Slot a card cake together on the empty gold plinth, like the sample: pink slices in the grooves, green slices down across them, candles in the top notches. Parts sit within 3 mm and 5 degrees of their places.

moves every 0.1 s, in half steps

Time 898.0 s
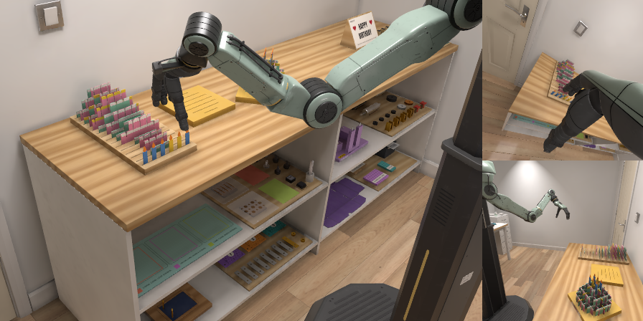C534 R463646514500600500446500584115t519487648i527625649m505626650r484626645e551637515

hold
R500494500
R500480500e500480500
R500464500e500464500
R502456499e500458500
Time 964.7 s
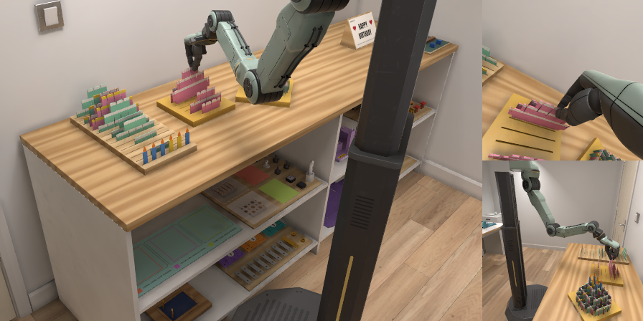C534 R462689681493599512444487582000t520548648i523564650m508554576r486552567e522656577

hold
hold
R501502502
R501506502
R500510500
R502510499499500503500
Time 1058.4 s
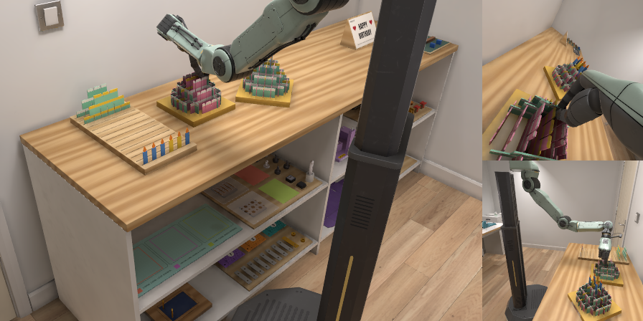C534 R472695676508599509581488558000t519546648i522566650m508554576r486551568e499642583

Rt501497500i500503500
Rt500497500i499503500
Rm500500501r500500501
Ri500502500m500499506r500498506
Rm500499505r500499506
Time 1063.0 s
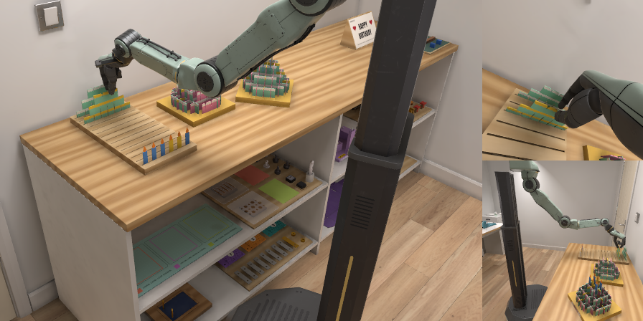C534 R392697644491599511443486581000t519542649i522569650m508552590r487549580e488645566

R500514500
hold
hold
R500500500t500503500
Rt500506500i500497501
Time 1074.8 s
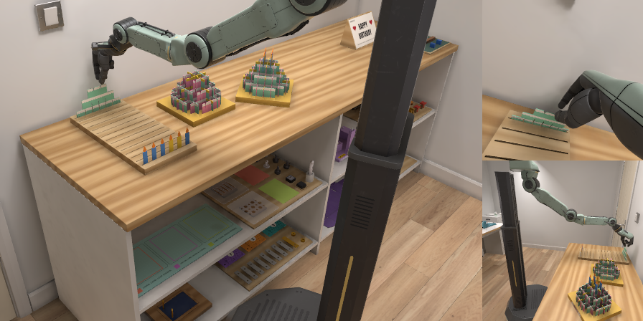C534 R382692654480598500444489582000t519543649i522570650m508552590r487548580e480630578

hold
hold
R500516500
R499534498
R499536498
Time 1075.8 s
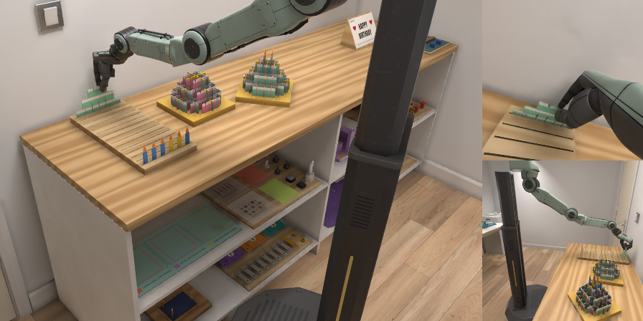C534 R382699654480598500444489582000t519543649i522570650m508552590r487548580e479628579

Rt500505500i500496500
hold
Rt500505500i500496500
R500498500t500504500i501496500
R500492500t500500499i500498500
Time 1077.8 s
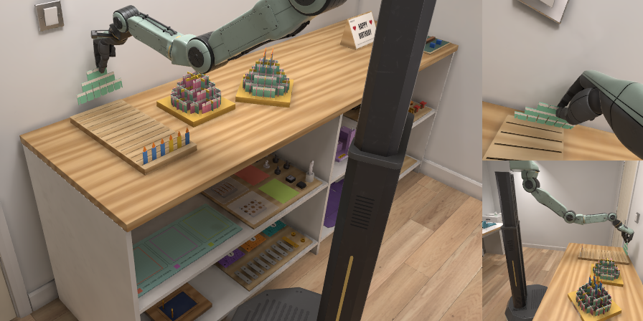C534 R385681654479598501449489585000t519550648i523565650m508554576r487550568e482633576

R554470505501530502500
R562476506500536500500
R563478508498536501500
R564482509498536501500
R566484508500538500500
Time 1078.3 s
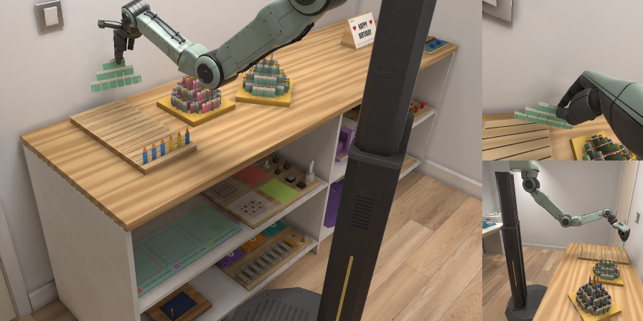C534 R401674657478597507478488597000t520550648i523565650m508554576r486551567e489643571

R565484507500538500500
R565484507499538498500
R566484508499538498500
R564484509500538500500
R564484509500538500500
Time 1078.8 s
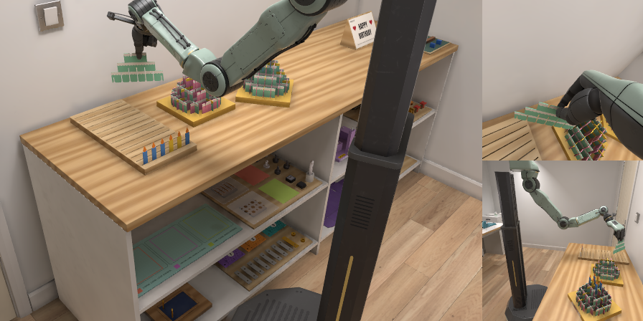C534 R419669659481597514515488598000t520550648i523565650m508554576r486551567e493647569

R565484507500538500500
R565484507498538501500
R564484509497538499500
R564484509499538498500
R564484509500538500500
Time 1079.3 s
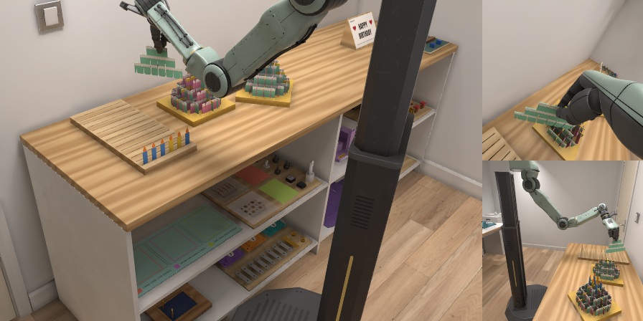C534 R438665662485597520548490587000t520550648i523565650m508554576r487551567e494647570

R564484509500538500500
R564484509500538500500t503513495
R564486509498538501500
R564492509497536499500
R557504509499534498500
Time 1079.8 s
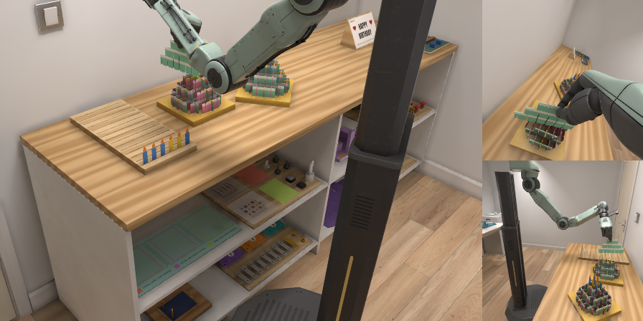C534 R456661664491597523576491565000t520550648i523565650m508554576r486551567e496646574

R548516506500530500500
R528524503500518500500
R510530500
R501520502
hold
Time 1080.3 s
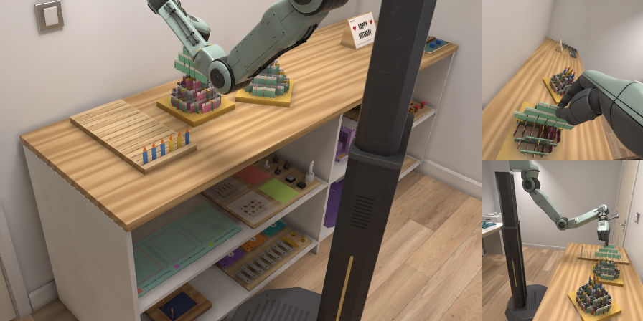C534 R463667666495597525584491553000t520550648i523565650m508554576r486551567e498647574

hold
hold
R501500497500498500500
R499502498
R500504500
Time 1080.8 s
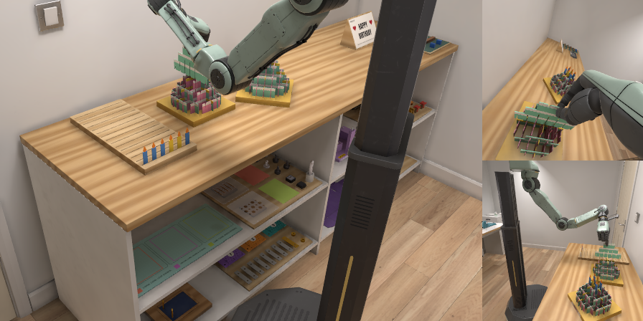C534 R463667665494597524584491554000t520550648i523565650m508554576r486551567e498647574

R500506500
R500514500
R500522500
R500530500
R500536500
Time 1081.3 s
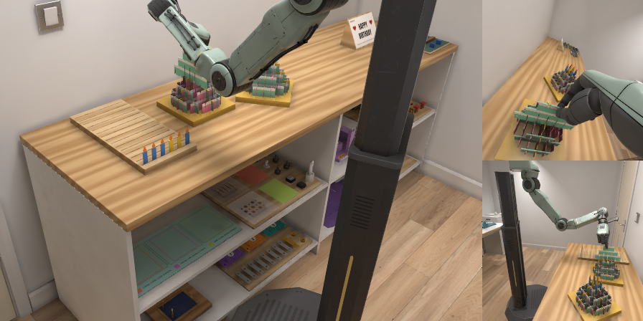C534 R463673666495597524584491554000t520550648i523565650m508554576r486551567e499648573

R500540500
R500540500
R502540499
R502542499
R500540500t504513496
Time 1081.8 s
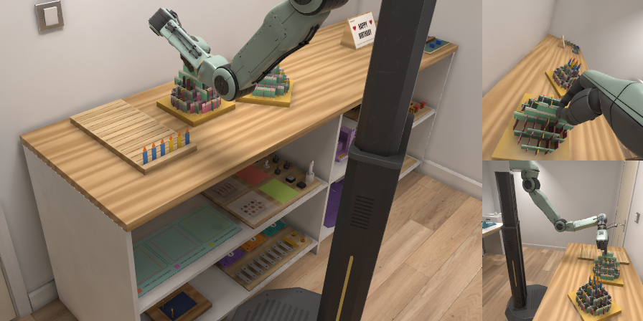C534 R463685666495597524584491554000t520550648i523565650m508554576r486551567e501651571

R500540500
R500540500
R500538500
R500530500
R500522500
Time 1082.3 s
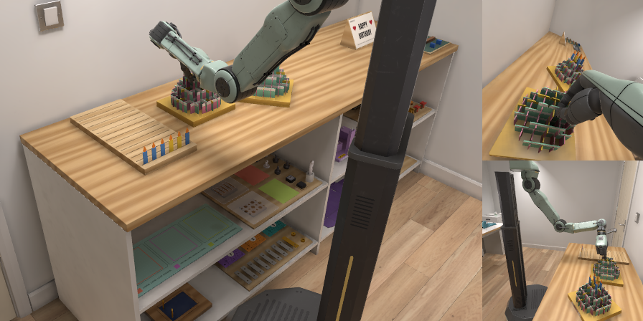C534 R463694666495597524584491554000t520550648i523565650m508554576r486551567e502652570

R501512497
hold
R500498500
hold
hold
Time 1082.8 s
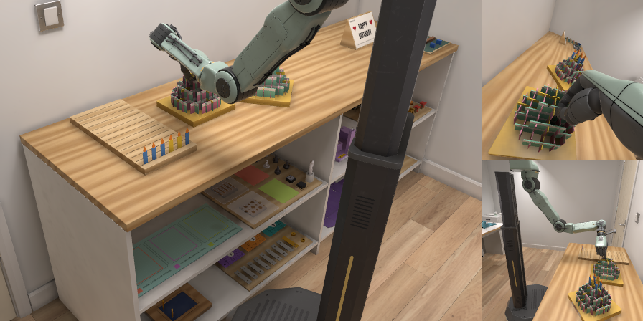C534 R463695665494597524584491554000t520550648i523565650m508554576r486551567e502652570

hold
Rt502507498i501493498
Rt500501500i500499500
R500500500t500499500i500501500
hold
Rt501499499i500501499
hold
Rt501497500i500503500
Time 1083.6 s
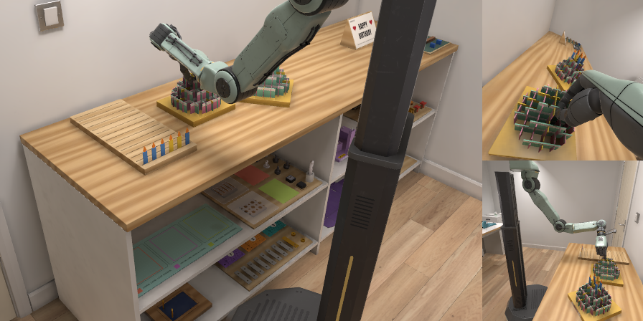C534 R463695666494597524584491554000t520547648i523567650m508554576r486551567e502652570

Rt500497500
Rm500500501r500500501
Rt499497500i499500500m500501504r500498506
Rm500498508
Ri499500500m500496507r500499506
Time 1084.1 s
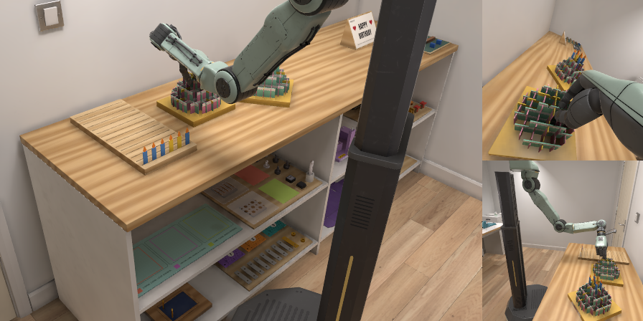C534 R463695666494597524584491554000t520543648i522569650m508553582r487549573e502652570

Rm500498507r500499506
R500488500m500499504
R500468500
R502454492500494500500m500501502
R503456476499482503500r500500501
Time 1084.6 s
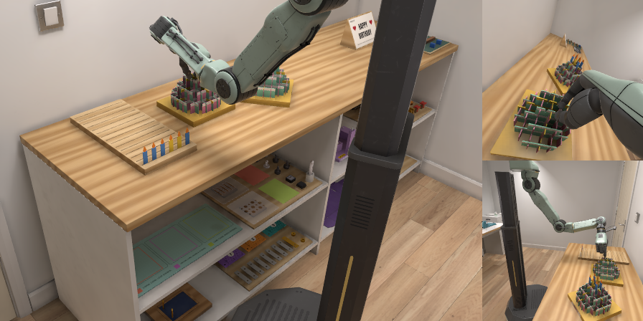C534 R463688664493597524582492557000t520543648i522570650m508552587r487549578e502652569

R504468463499474506500m500501502r500500502
R507484454500468507500
R508498451500464507500
R506504452498464508500
R506506452498466508500
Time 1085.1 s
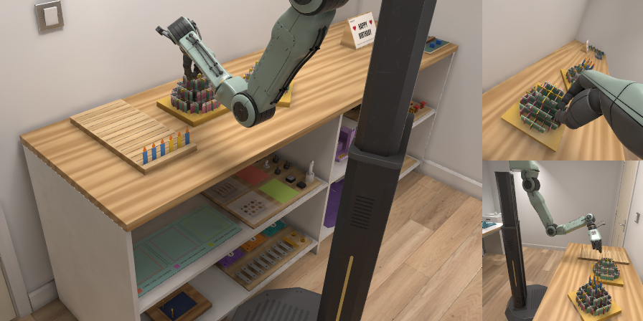C534 R464685652479596519560497580000t520543648i522570650m508552589r487549580e515663557

R506506452500466507500
R506508452500464507500m499500501
R506508452498464508500
R506508452498466508500
R506508455500466507500
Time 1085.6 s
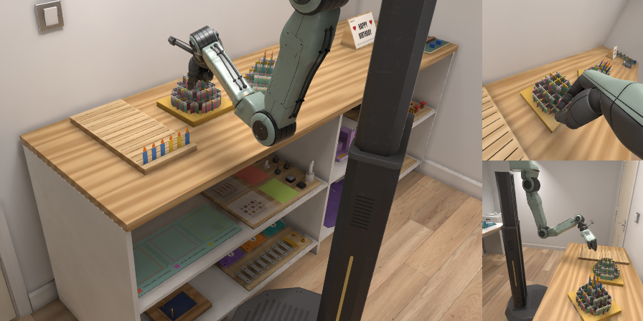C534 R465687638468594510530500595000t520543648i522570650m507552590r487549580e529670544

R506508455500464507500
R505508453498464508500
R505508453498466508500
R505508453498466508500
R505508453498464508500
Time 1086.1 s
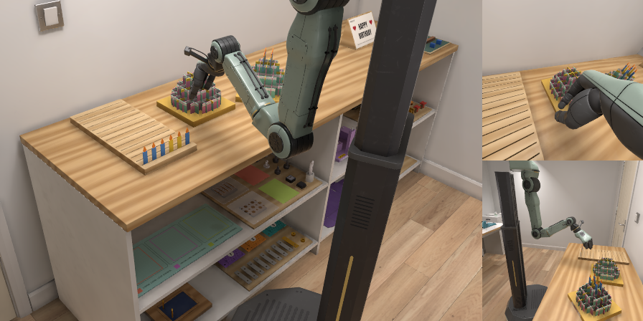C534 R466689624460592497496502600000t520543648i522570650m507552590r487549580e539672533

R506508455500464507500
R506508455500466507500
R505510453498466508500
R505512453498464508500
R503514454498464508500
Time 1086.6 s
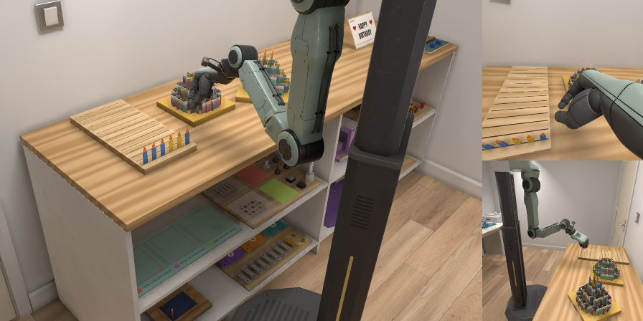C534 R467692611457589483463500593000t520543648i522570650m507552590r487549580e546673524

R502520457498466508500
R503528462500470507500
R503532472499480506500
R501532487498490501500
R501526497
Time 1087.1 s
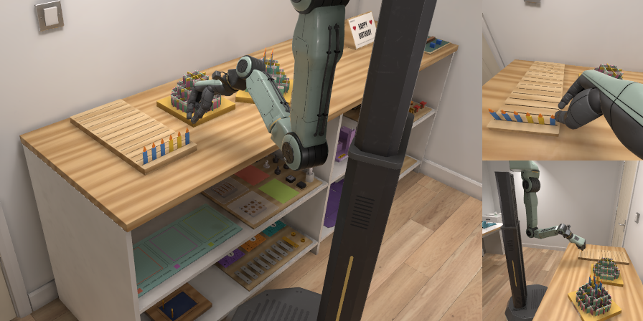C534 R468699603458587474445499584000t520543648i522570650m507552590r487549580e548673519

R500512500
hold
hold
hold
R497512495
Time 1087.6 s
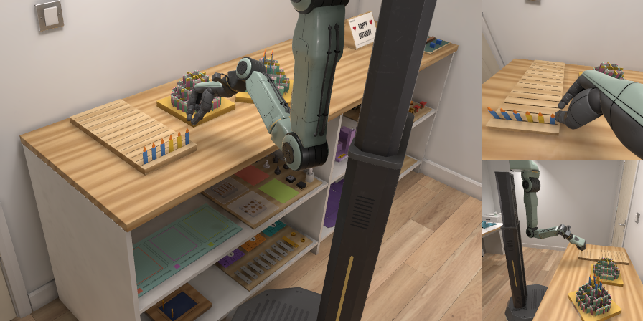C534 R468700603458587474446499584000t520543648i522570650m507552590r487549580e548673519

R492522491
R488528489
R488530489
R490524490
R496518493
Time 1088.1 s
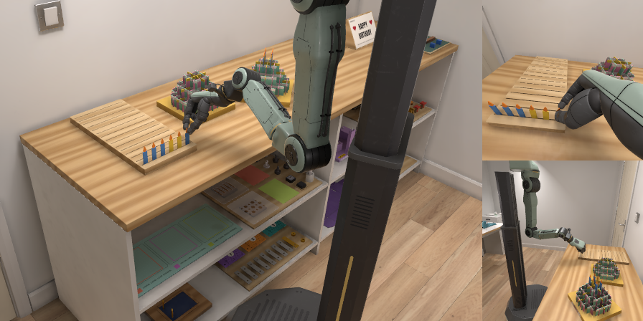C534 R465708600458587474445499584000t520543648i522570650m507552590r487549580e549672517

R498510497
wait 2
Ri500499500
Rt500504500i500496500
hold
Ri501495500
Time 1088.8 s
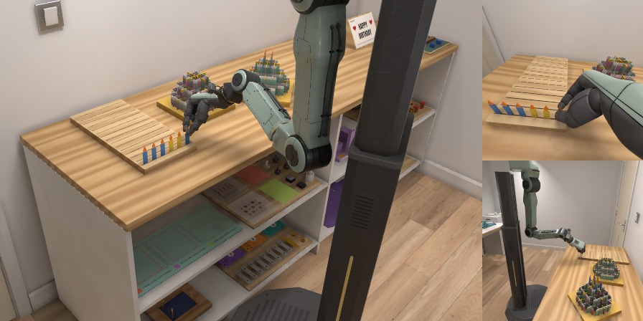C534 R465708600458587474446499584000t520545648i522567650m507552590r487549580e550672517

Rt500503500i501495500
Rt500503500
Rt500501499i500498499m500500499
Rt500504498i500496498m501500496r500500497
R500498500r500500496
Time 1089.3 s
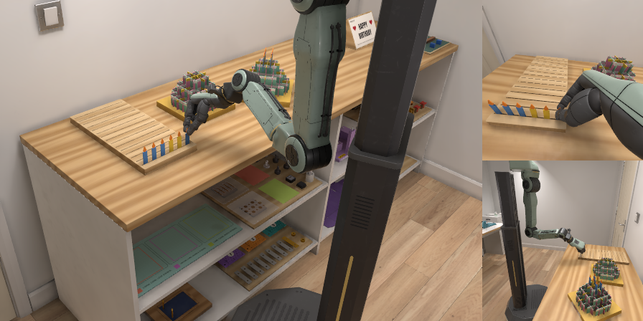C534 R465708600458587474446499584000t520546648i522564650m508553589r487549579e550672517

R500490500t501506499i501495499m500500496
R500482500m500500496r500500497
R500472500m500500496r500500497
R500464500i501494498m500500496r500500497
R498460501
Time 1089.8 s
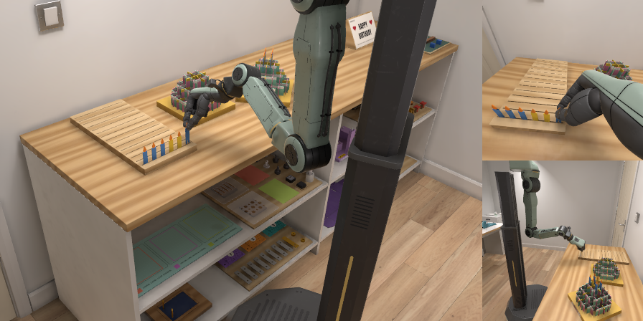C534 R465702600458587474446499584000t520547649i522564651m508553582r487549573e549672517

R500462500r500501498
R500476500
hold
hold
R500500500
R499496503
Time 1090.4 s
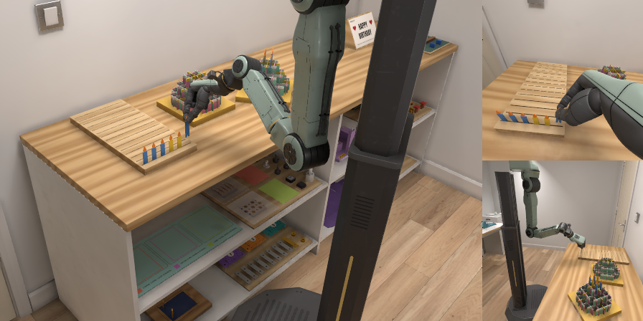C534 R465697600458587474446499584000t520547649i522564650m508553581r487550572e549673519

R500482510
R499468523
R497460548
R493458572500498500500
R492462588
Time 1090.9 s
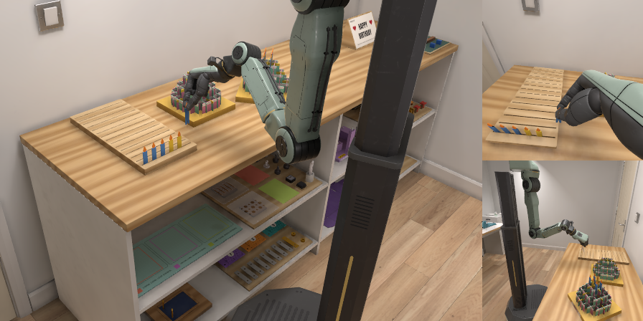C534 R464689610458587473445499584000t520547649i522564650m508553581r487550572e543673530

R492464595500498500500
R493466597500498500500
R492466595500498500500
R492466595500498500500
R493466597
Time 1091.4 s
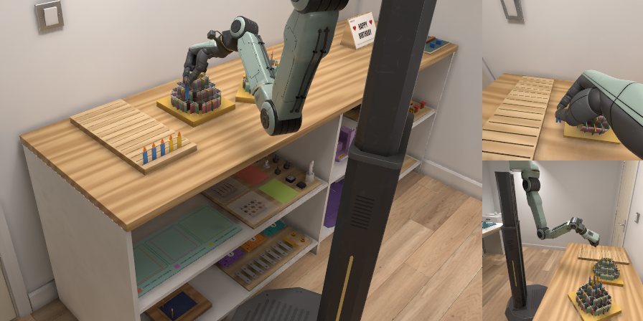C534 R461679636458586471443500582000t520547649i522564650m508553581r487550572e533667557

R493468597502498499500
R492468595
R493468597503500501500
R492474595501500502500
R494490584
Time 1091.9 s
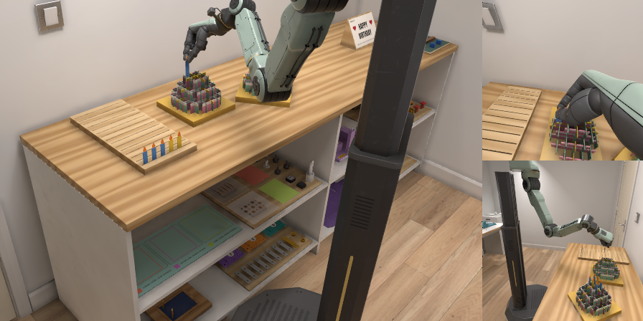C534 R459671663459586470441500581000t520547649i522564650m508553581r487550572e528654581

R496508568503500501500
R497524538
R498528511
R498520497
R499508496
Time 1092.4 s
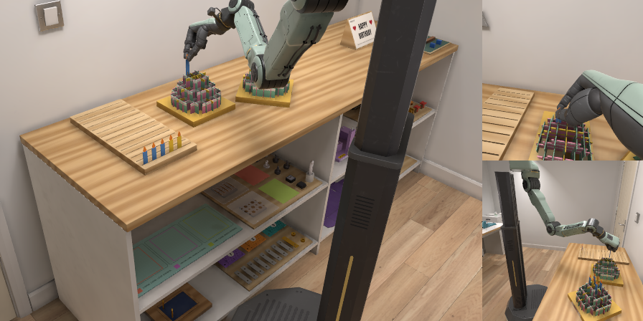C534 R458675673459586471441499581000t520547649i522564650m508553581r487550572e527650587

hold
hold
R500502500
R499506498500498500500
R499514498
